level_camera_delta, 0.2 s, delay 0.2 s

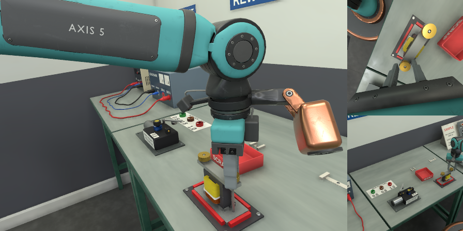R 77 257 349, -1 100 0, 33 0 94, 35. Camera 357, -4 34 94, 99 12 0

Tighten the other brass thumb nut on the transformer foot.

R500500500500385499500
